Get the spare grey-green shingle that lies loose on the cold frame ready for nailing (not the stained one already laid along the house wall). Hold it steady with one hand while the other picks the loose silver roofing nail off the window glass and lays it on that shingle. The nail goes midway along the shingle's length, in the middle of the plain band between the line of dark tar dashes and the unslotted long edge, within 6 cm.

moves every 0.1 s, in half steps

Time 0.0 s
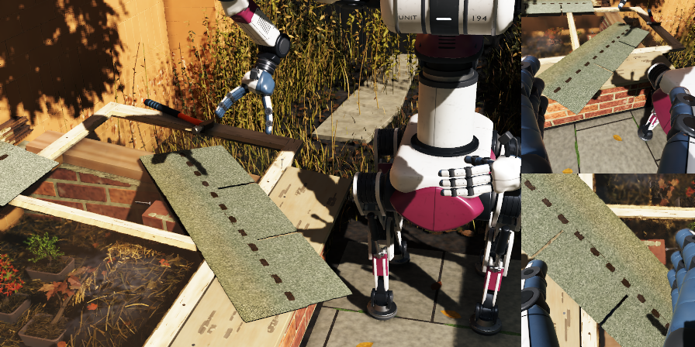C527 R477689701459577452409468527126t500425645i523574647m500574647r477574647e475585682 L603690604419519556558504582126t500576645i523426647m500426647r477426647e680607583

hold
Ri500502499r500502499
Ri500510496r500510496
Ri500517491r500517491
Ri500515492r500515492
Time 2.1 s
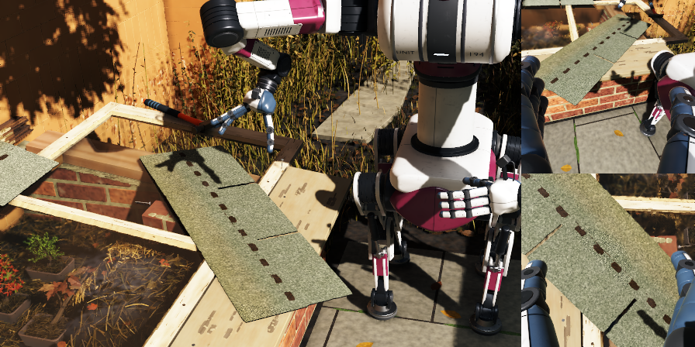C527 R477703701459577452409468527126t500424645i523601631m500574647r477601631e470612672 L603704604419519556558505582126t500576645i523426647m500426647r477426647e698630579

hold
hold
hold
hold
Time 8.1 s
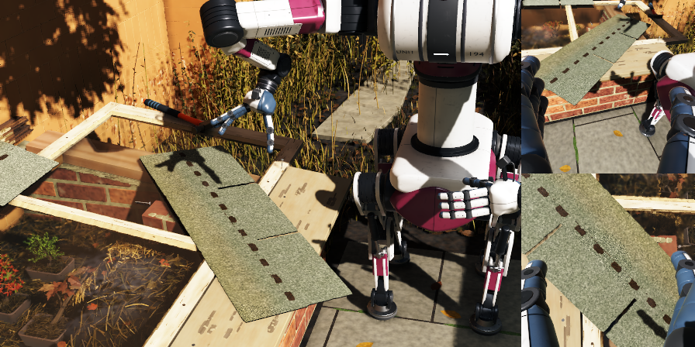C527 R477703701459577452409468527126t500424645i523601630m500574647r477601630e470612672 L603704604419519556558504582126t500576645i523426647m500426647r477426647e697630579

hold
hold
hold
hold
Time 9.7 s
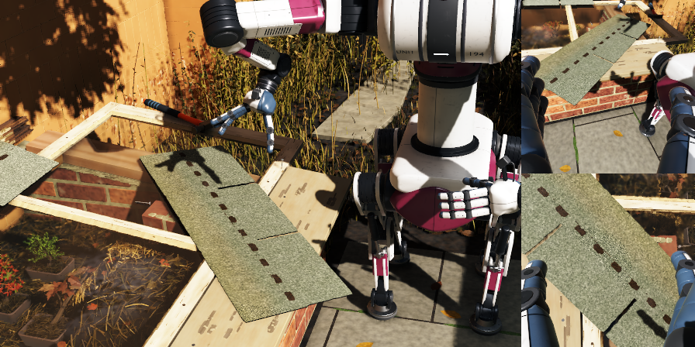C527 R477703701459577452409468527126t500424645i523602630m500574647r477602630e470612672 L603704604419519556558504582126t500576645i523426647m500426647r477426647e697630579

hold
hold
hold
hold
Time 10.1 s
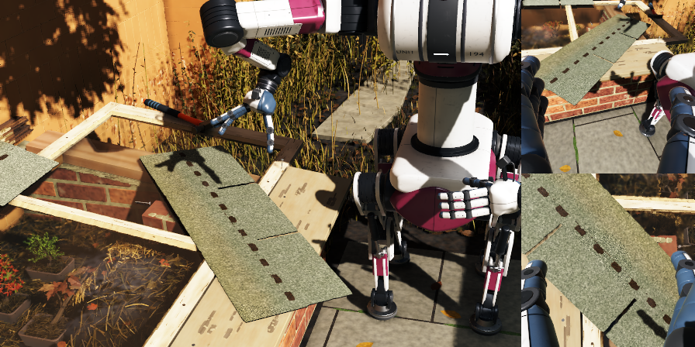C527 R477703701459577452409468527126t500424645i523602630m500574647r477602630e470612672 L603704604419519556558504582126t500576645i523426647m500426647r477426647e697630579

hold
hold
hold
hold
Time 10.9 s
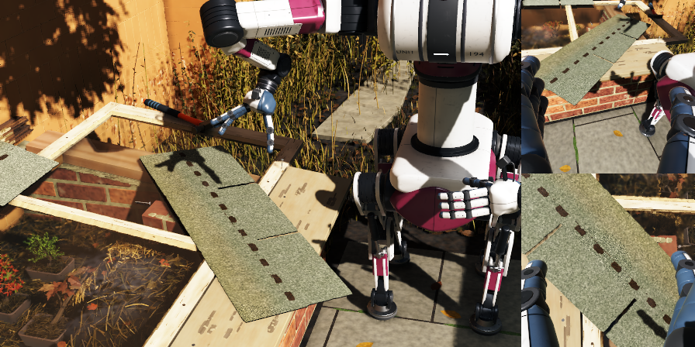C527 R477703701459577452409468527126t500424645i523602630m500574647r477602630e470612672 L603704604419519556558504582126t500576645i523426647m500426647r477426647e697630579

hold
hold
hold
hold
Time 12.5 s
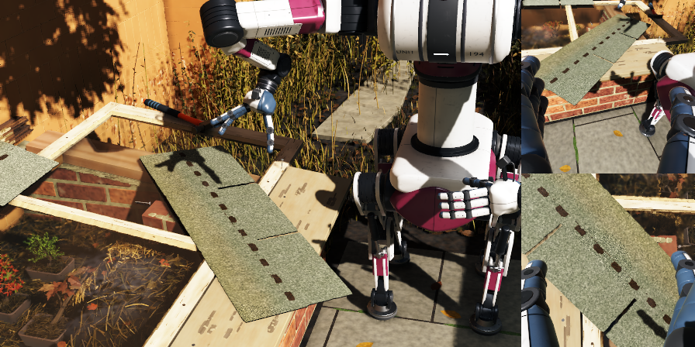C527 R477703701459577452409468527126t500424645i523602630m500574647r477602630e470612672 L603704604419519556558504582126t500576645i523426647m500426647r477426647e697630579

hold
hold
hold
hold
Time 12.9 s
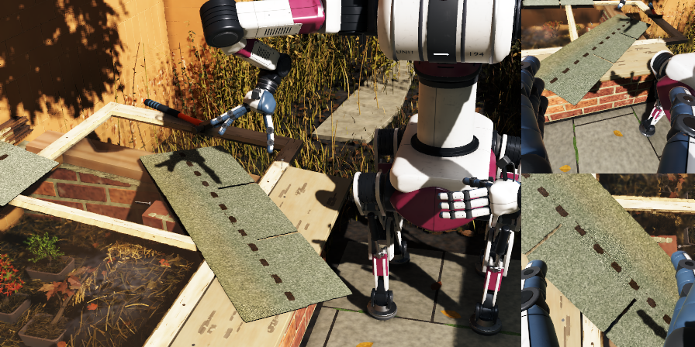C527 R477703701459577452409468527126t500424645i523602630m500574647r477602630e470612672 L603704604419519556558504582126t500576645i523426647m500426647r477426647e697630579

hold
hold
hold
hold
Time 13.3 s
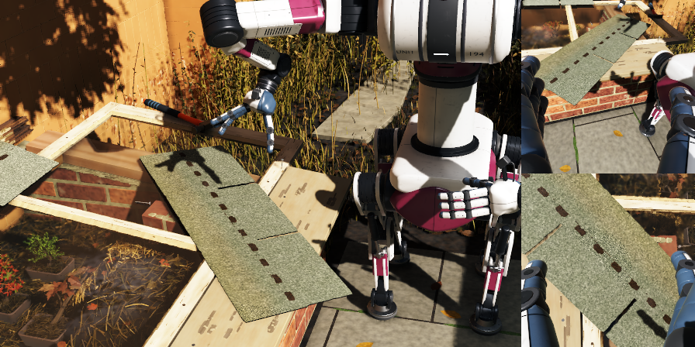C527 R477703701459577452409468527126t500424645i523602630m500574647r477602630e470612672 L603704604419519556558504582126t500576645i523426647m500426647r477426647e697630579

hold
hold
hold
hold
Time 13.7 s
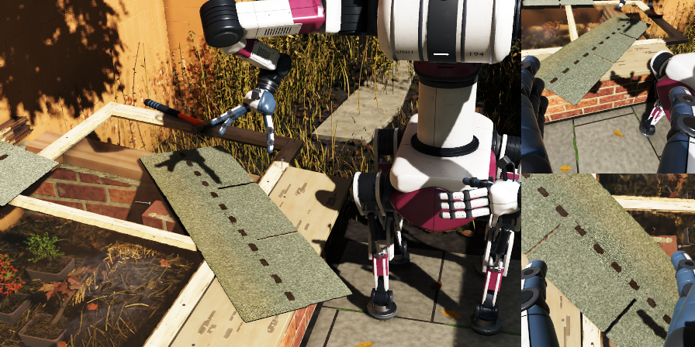C527 R477703701459577452409468527126t500424645i523602630m500574647r477602630e470612672 L603704604419519556558504582126t500576645i523426647m500426647r477426647e697630579

hold
hold
hold
hold
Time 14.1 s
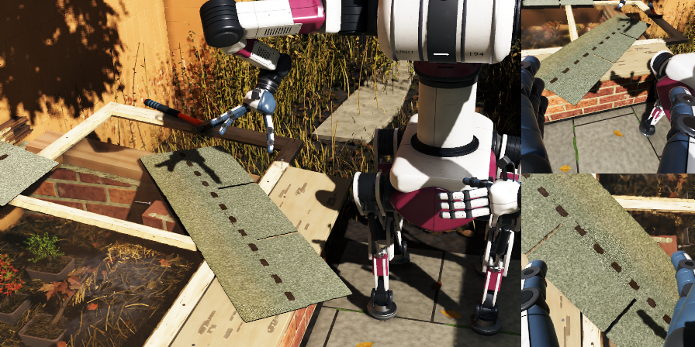C527 R477703701459577452409468527126t500424645i523602630m500574647r477602630e470612672 L603704604419519556558504582126t500576645i523426647m500426647r477426647e697630579

hold
hold
hold
hold
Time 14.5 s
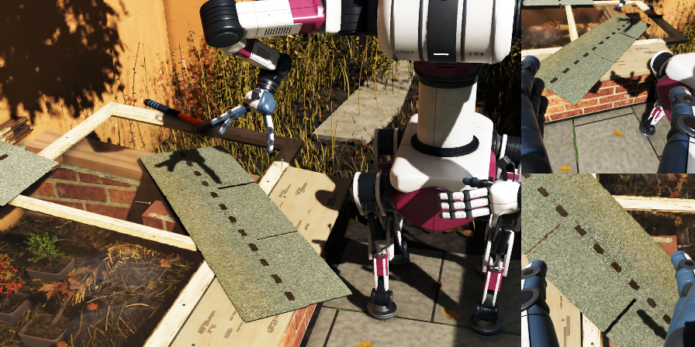C527 R477703701459577452409468527126t500424645i523602630m500574647r477602630e470612672 L603704604419519556558504582126t500576645i523426647m500426647r477426647e697630579

hold
hold
hold
hold
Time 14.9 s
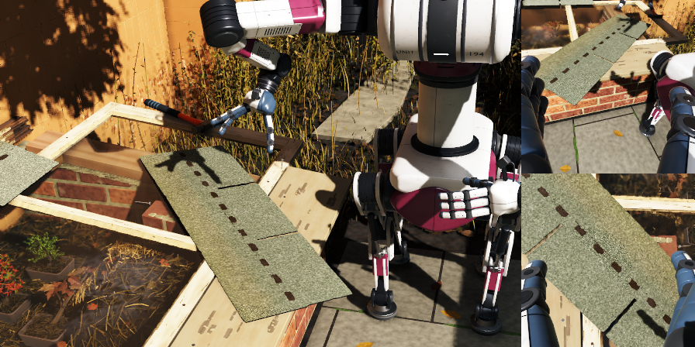C527 R477703701459577452409468527126t500424645i523602630m500574647r477602630e470612672 L603704604419519556558504582126t500576645i523426647m500426647r477426647e697630579

hold
hold
hold
hold
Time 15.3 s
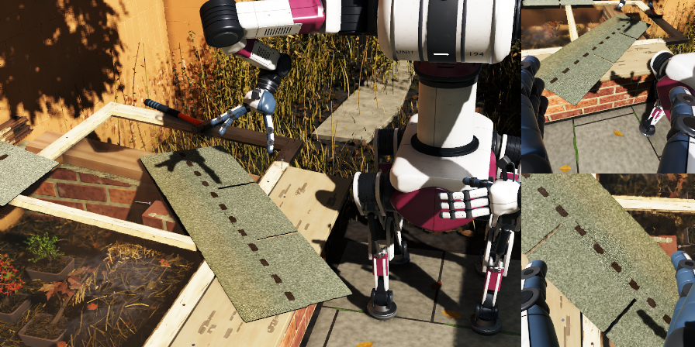C527 R477703701459577452409468527126t500424645i523602630m500574647r477602630e470612672 L603704604419519556558504582126t500576645i523426647m500426647r477426647e697630579

hold
hold
hold
hold
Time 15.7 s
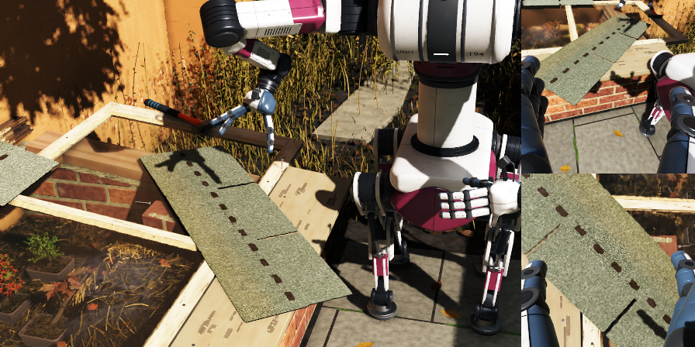C527 R477703701459577452409468527126t500424645i523602630m500574647r477602630e470612672 L603704604419519556558504582126t500576645i523426647m500426647r477426647e697630579

hold
hold
hold
hold
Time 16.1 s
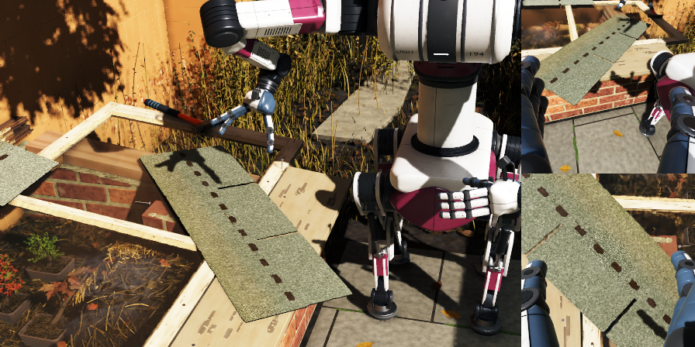C527 R477703701459577452409468527126t500424645i523602630m500574647r477602630e470612672 L603704604419519556558504582126t500576645i523426647m500426647r477426647e697630579

hold
hold
hold
hold
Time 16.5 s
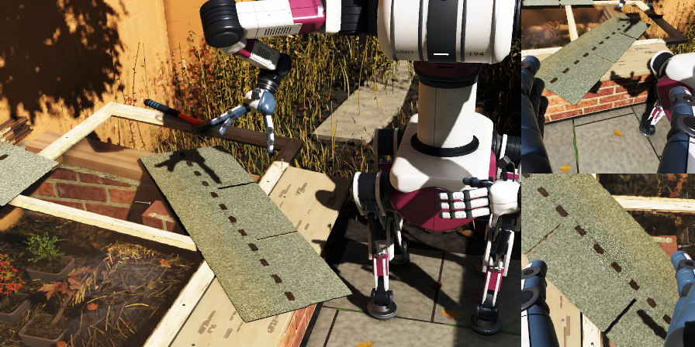C527 R477703701459577452409468527126t500424645i523602630m500574647r477602630e470612672 L603704604419519556558504582126t500576645i523426647m500426647r477426647e697630579

hold
hold
hold
Le518516511
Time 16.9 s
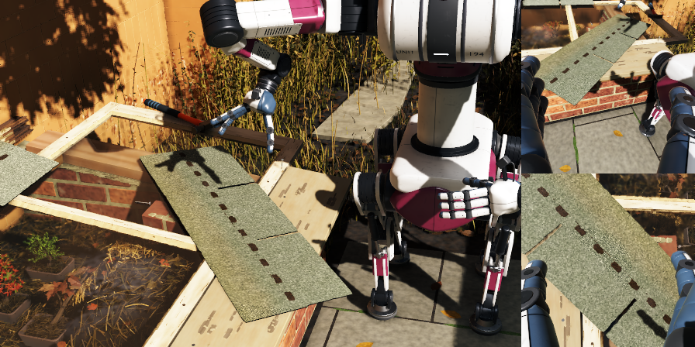C527 R477703701459577452409468527126t500424645i523602630m500574647r477602630e470612672 L602704604419519556558504582126t500576645i523426647m500426647r477426647e697630579

Le534532521
Le540542527
Le538542529
Le535542530
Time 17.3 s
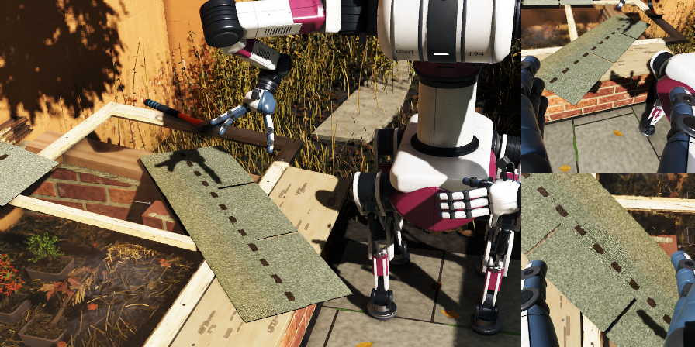C527 R477703701459577452409468527126t500424645i523602630m500574647r477602630e470612672 L602704604419519556558504581126t500576645i523426647m500426647r477426647e705638584

Le531542531
Le529544533
Le524544533
Le522544533
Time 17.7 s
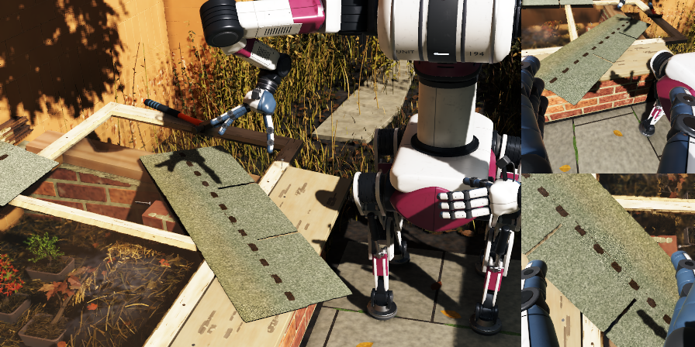C527 R477703701459577452409468527126t500424645i523602630m500574647r477602630e470612672 L603704604419519556558504581126t500576645i523426647m500426647r477426647e711647591

Le518542534
Le515544535
Le513544535
Le511544536
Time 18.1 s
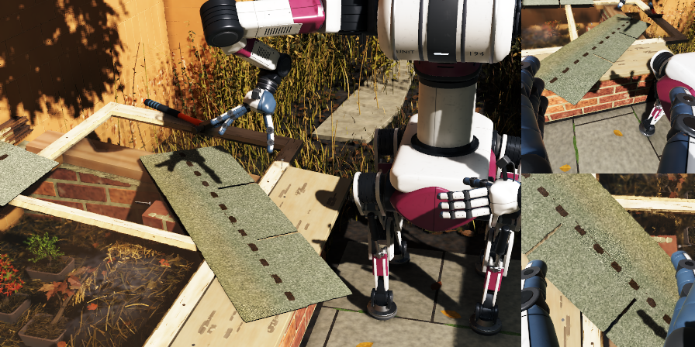C527 R477703701459577452409468527126t500424645i523602630m500574647r477602630e470612672 L603704604419519556558504582126t500576645i523426647m500426647r477426647e714656598

R494502498500502500500t500507500i500501499m500494500r500501499 L495504503e504540530
R482508499499508502500t500512500m500488500 L482512512496502501500e491530516
R465516499499514504500t500511500m500489500 L470522521490504499500
R449522497498522506500t500509499m500490499 L457530530484504500500
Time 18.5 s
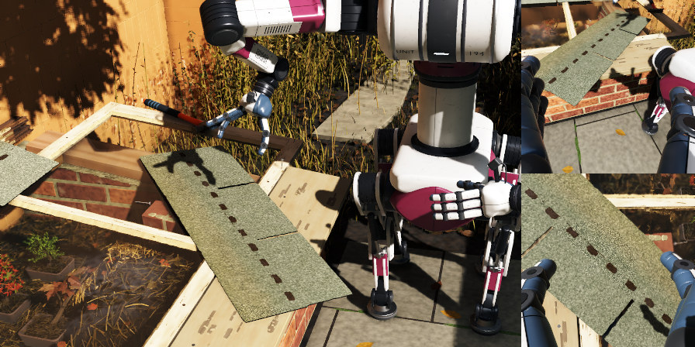C527 R472706701454576454412467534108t500436645i523601630m500562647r477601630e470611673 L598708607420522557559508580126t500576645i523426647m500426647r477426647e713662601

R442524499498528508500t500507499m500489499 L446538537477506500500
R440522498498534508500t500506500m500489500 L439546542469508498500
R440520500500536506500t500506500m500488500 L435546543466510497500
R444518500501536504500t500507500m500487495 L437544541464510496500e446516479
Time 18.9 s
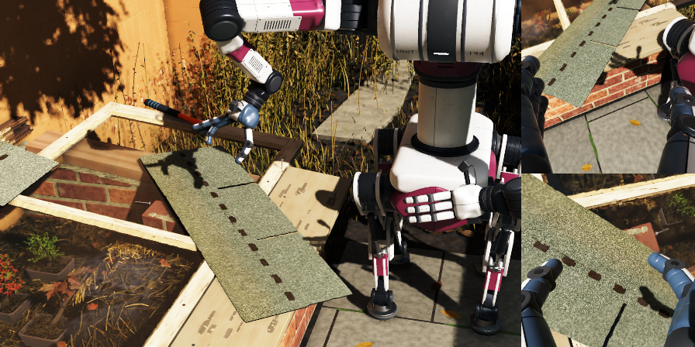C527 R459710701441573466424463554087t500443645i523601630m500547646r477601630e470608674 L586717615424534556564524573126t500576645i523426647m500426647r477426647e703666598

R446518500501536504500t500508500m500488492 L440544538463510498500
R446516502503536503500t500509500m500487485 L445542537463510498500
R448514502504534501500t500509499m500489489 L448540534464510496500
R448514501502534501500t500509496m500490493 L448540532464510496500
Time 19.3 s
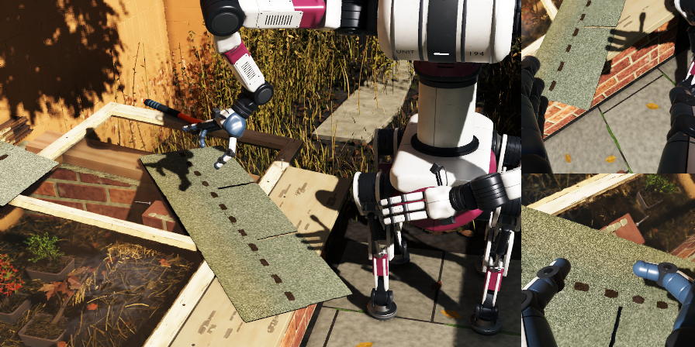C527 R448714702433572483441462571061t500452645i523601630m500530632r477601630e471605672 L574726623429549551570541559126t500576645i523426647m500426647r477426647e691668593

R448516501502536499500t500510492m500490498 L448540532464510496500e423484465
R449516503501536496500t500509489m500488499 L450542532464510496500e416480467
R449514503502536494500t500512487m500494499 L452542531464512496500e415488477
R449514505502536492500t500510491m500495500 L450540530463512498500e426512499
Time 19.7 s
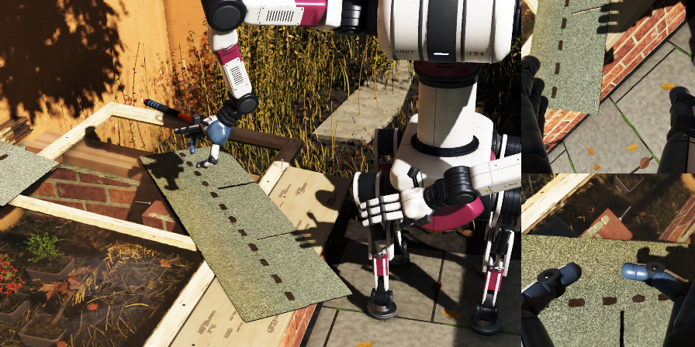C527 R437717703433574501460463584036t500467632i523601630m500520631r477601630e472601671 L564735630433561542575553541126t500576645i523426647m500426647r477426647e674665587

R449516503500534492500t500508495m500496500 L449542530463510498500e440536521
R447516504498534491500t500506498m500497500 L449546530463510498500e446552537
R447518506497534489500t500506500 L447548529463510498500
R449518505495534488500t500507501 L446552531463510498500
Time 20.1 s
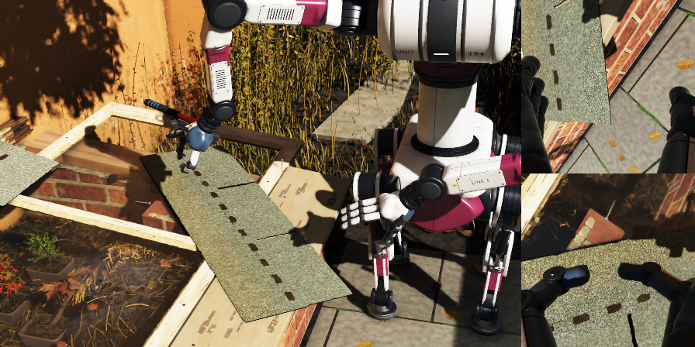C527 R426721705441579515479467592025t500474629i523601630m500517631r477601630e472600670 L553745636436571530577561520126t500576645i523426647m500426647r477426647e661674593

R449520505495532488500 L444556533462508496500
R448522507493532488500t500505500 L443564534462508496500
R446526508491532487500t500505500 L441570534463510498500
R446530508489530487500t500501499i500501499m500497499r500501499 L442576532468510497500
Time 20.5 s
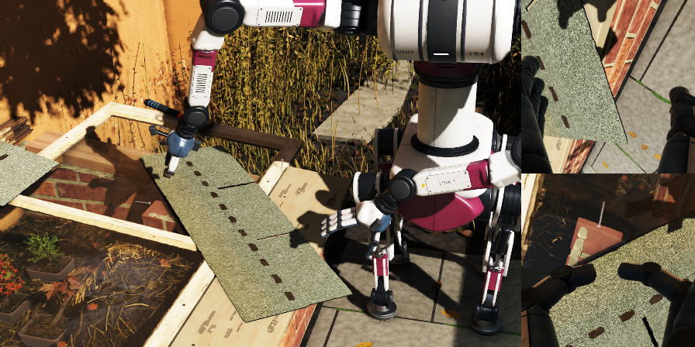C527 R415726706453585523499474596019t500480629i523601630m500517631r477601630e471604673 L540759643439578516578562498126t500576645i523426647m500426647r477426647e647683606

R448534509487530486500t500501500m500499500 L447578529476506498500
R448540509487530488500t500501499m500498499 L456572524486502498500
R450544509486528490500t500502500i500503498m500501500r500503498 L468564518
R454546510486524490500 L478552511
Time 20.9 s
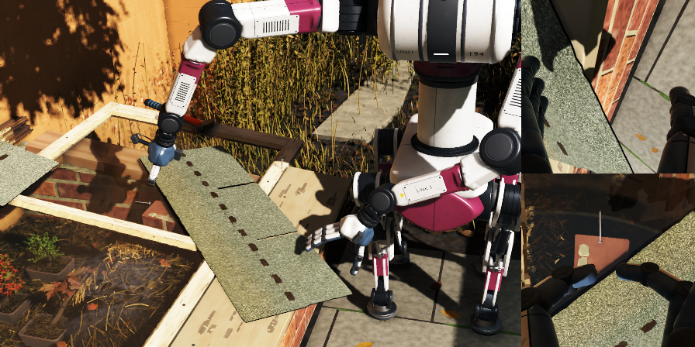C527 R405735708465591523518483597017t500481629i523601630m500515630r477601630e468615679 L532773648440579510579561491126t500576645i523426647m500426647r477426647e634687620

R460544510488518493500i500502498r500502498 L486540507
R471536507489512495500i500501499r500501499 L493530504
R482524504492508498500 L495524503
R491510502 L496520501
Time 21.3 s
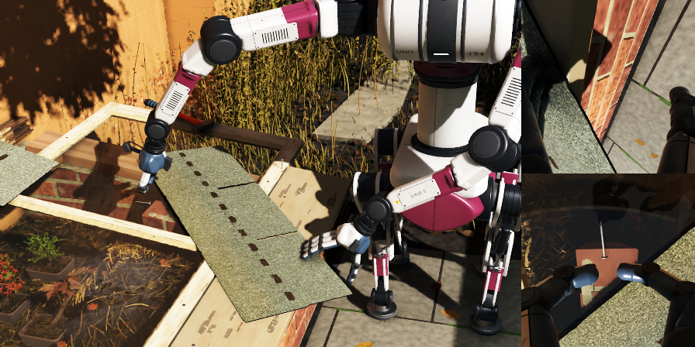C527 R400742709470593520525488596017t500482629i523603629m500516630r477603629e467627685 L530779649440579510579561491126t500576645i523426646m500426646r477426646e629688626

L498516501
L499512502500500500500
Li500502501m500502501r500502501
R500502500 Li500503501m500503501r500503501
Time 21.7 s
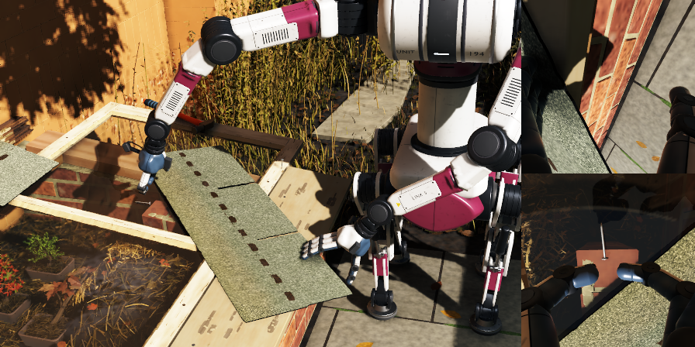C527 R399742709470593519525488596017t500482629i523603629m500516630r477603629e467627685 L529780649438578510577563492126t500576645i523424646m500424646r477423645e629689627

Lr500504502
Li500504502m500504502
Lr500505502
Li500505502m500505502
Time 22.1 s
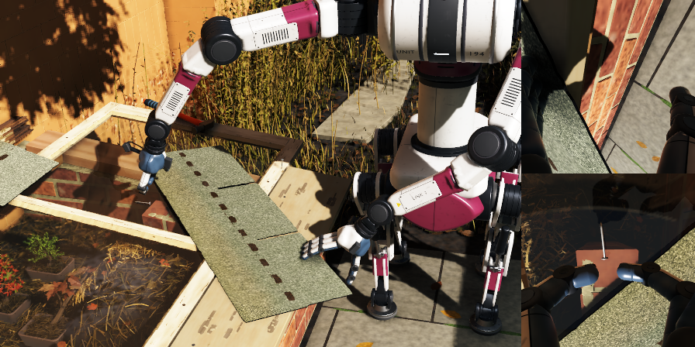C527 R400742709470593519525488596017t500482629i523603629m500516630r477603629e467627685 L529780649438577510577563492126t500576645i523424646m500424646r477424646e629689627

Li500505502r500505502
Li500505502m500505502r500505502
Li500505502m500505502r500506502
hold
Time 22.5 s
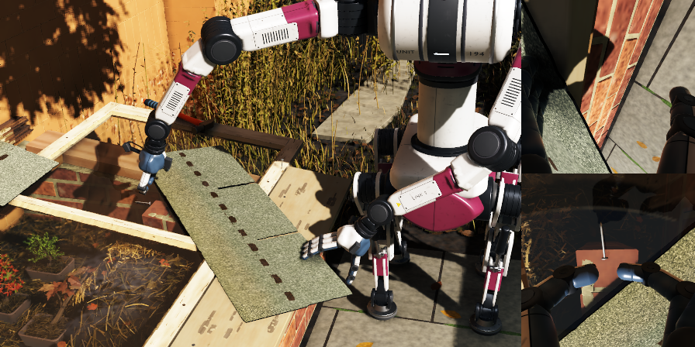C527 R400742709470593519525488596017t500482629i523603629m500516630r477603629e467627685 L529780649437577511577563492126t500576645i523425646m500425646r477425646e629689627

Li500506502m500506502
hold
hold
Lr500506502
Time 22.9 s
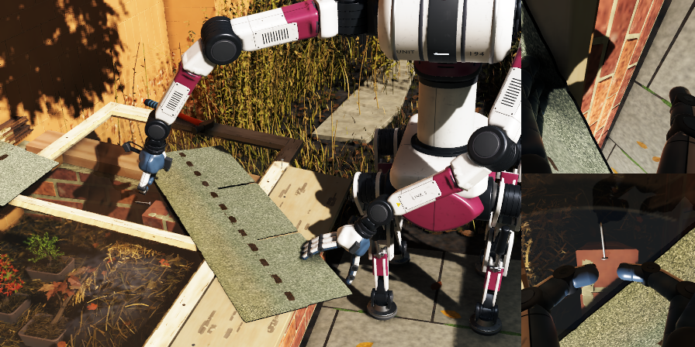C527 R400742709470593519525488596017t500482629i523603629m500516630r477603629e467627685 L529780649437577511577563492126t500576645i523426646m500426646r477425646e629689627

Lm500506503r500506503
hold
Li500505503
hold
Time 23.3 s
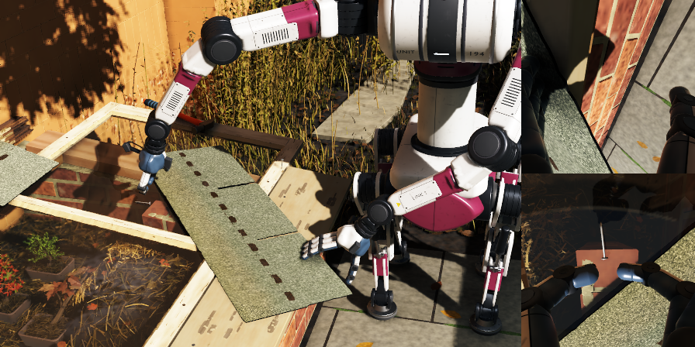C527 R400742709470593519525488596017t500482629i523603629m500516630r477603629e467627685 L529780649437577510577564492126t500576645i523425647m500426647r477425647e629689627

hold
Li500506502
Lr500506502
hold
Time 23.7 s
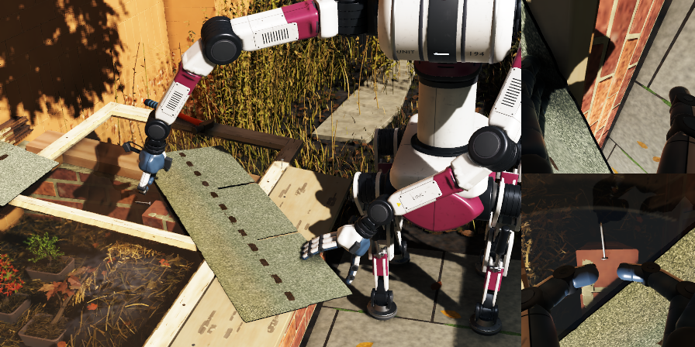C527 R400742709470593519525488596017t500482629i523603629m500516630r477603629e467627685 L529780649437577511577564492126t500576645i523426647m500426647r477426647e629689627

Lm500506502r500506502
hold
Lr500506502
hold
